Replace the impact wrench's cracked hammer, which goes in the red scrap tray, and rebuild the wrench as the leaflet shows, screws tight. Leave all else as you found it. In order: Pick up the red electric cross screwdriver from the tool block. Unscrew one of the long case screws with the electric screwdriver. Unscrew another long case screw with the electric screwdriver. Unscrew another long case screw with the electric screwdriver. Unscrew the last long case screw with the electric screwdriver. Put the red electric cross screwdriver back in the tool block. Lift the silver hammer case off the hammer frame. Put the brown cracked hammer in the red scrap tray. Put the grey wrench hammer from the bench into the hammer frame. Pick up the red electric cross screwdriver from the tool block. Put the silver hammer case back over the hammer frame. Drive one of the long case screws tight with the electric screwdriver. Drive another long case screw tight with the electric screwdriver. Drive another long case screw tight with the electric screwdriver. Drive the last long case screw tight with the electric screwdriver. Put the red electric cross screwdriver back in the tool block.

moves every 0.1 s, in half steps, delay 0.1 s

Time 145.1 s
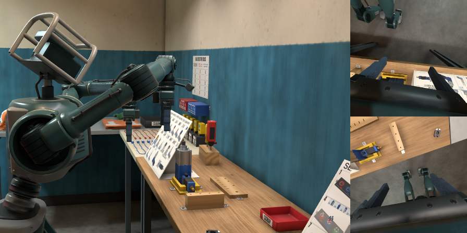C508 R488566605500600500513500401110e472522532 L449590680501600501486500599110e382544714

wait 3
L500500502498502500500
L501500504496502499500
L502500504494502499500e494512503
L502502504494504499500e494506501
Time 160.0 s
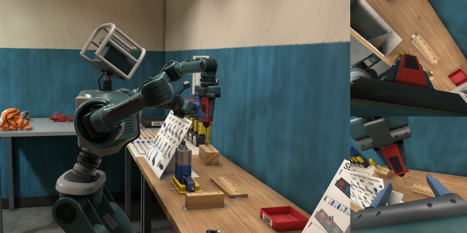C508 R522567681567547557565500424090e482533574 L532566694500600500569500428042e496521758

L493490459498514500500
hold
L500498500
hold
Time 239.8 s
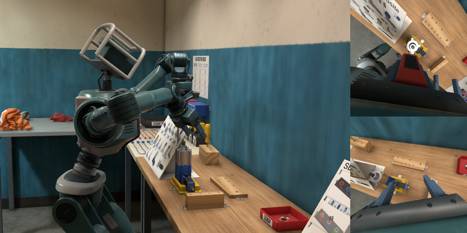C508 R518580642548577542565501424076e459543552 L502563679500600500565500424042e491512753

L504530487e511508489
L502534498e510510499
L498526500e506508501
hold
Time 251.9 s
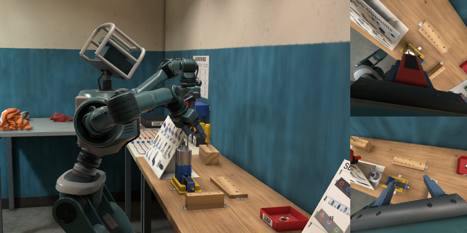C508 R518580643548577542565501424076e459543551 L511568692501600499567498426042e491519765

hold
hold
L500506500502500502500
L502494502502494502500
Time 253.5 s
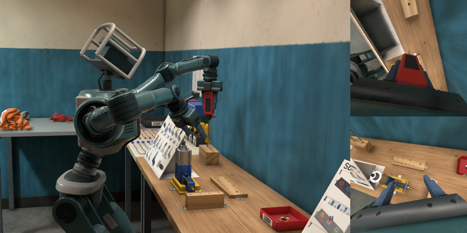C508 R518580643548577542565501424076e459543551 L538566736501600500596500471042e484527782

L519538600500472500500e474532546
L519538602500472500500e475532542
L517536603500472500500e475532538
L517536601502472500500e478530533
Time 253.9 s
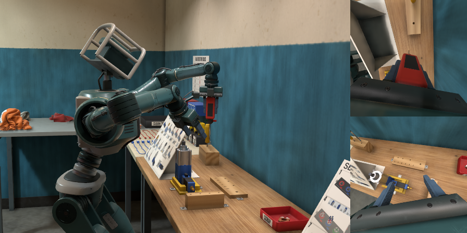C508 R518580643548577542565501424076e459543551 L542573755500600500599500489042e478534791

L519536600502472500500e480530529
L519536598502472500500e483526522
L517532589500474500500e484524518
L513524571500480500500e491516511
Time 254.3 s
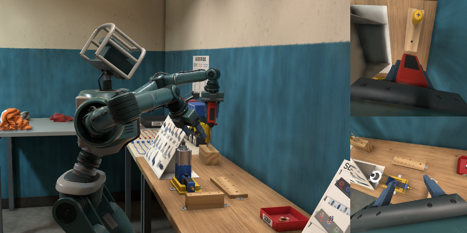C508 R518580643548577542565501424076e459543552 L545581775500600500600500509042e475540796

L507512541
L502504514502496500500
L500498500
hold
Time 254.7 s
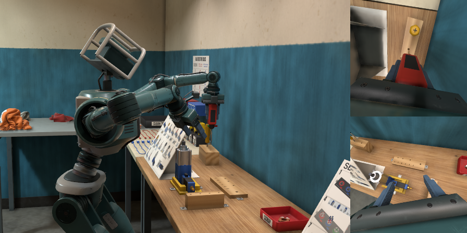C508 R518580643548577542565501424076e459543552 L546583781500600500599500514042e474541797

hold
hold
L500516498
L500536500
L498550502498500500500
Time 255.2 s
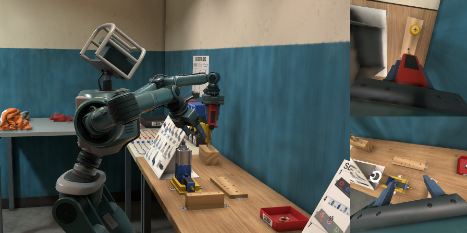C508 R518580643548577542565501424076e459543552 L546587781500600501599500514042e474542797

L498554500
L498564498
L500570498e499518506
L500558500e499512504
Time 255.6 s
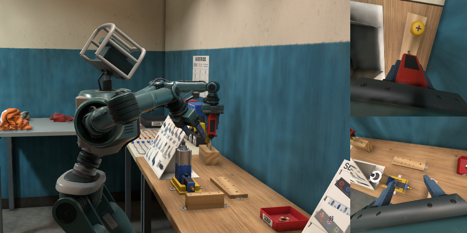C508 R518580643548577542565501424076e459543552 L546600781500600500599500514042e474547799

L500538498500500500524e500508502
L500518498e498508502
Le498500500
hold
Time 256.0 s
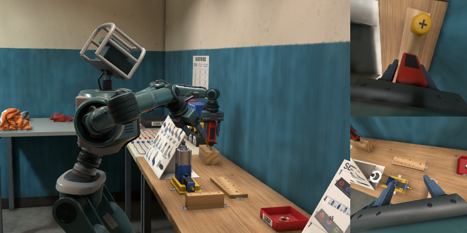C508 R518580643548577542565501424076e459543551 L546605781500600500599500514066e474548799

hold
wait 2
L500502500
hold
hold
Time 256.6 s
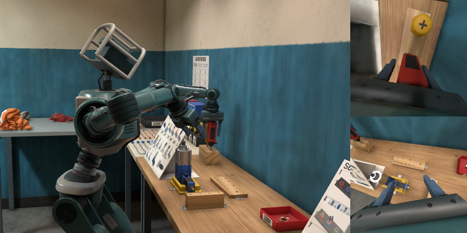C508 R518580643548577542565501424076e459543552 L546605781500600500599500514066e474548799

hold
L500476500
L500450500
L500426500
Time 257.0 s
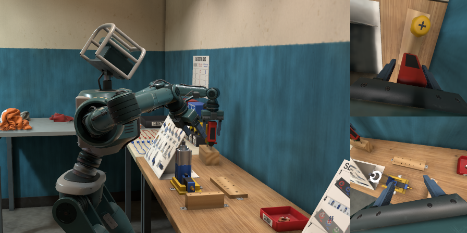C508 R518580643548577542565501424076e459543552 L546601781500600500599500514066e474547799

L500420500
L500424500
L498434500e501472490
L490438501500500500500
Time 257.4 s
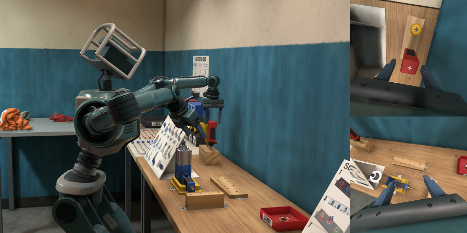C508 R518580643548577542565501424076e459543552 L546585781500600500599500514066e474542798

L480438503
L468442504
L462450505
L472468504
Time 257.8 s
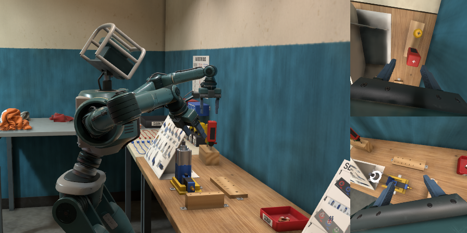C508 R518580643548577542565501424076e459543552 L540573781500600500599500514066e470539799

hold
hold
hold
hold
